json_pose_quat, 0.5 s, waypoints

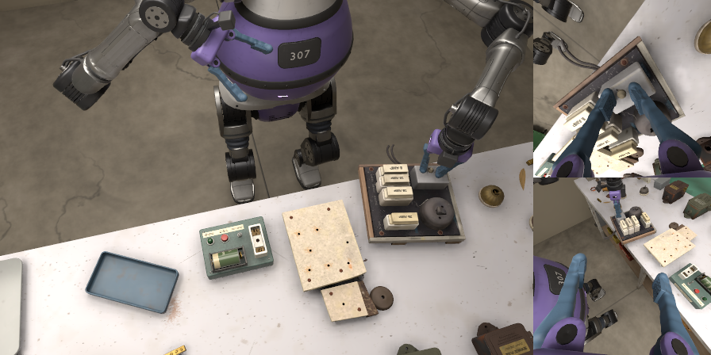R 337 -161 315, 37 71 -60, 72 -63 -30, 100. L 534 237 92, 0 0 -100, 56 83 0, 21. Camera 894 -275 957, -44 12 -89, 23 97 1
{"right": {"position": [0.337, -0.161, 0.315], "rotation": [0.300, -0.840, -0.310, -0.330], "gripper": 0.100}, "left": {"position": [0.534, 0.237, 0.092], "rotation": [0.001, 0.295, 0.956, -0.001], "gripper": 0.021}}

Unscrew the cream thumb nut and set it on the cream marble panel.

{"right": {"position": [0.337, -0.160, 0.314]}, "left": {"position": [0.535, 0.238, 0.091], "rotation": [0.000, 0.295, 0.956, -0.001], "gripper": 0.000}}
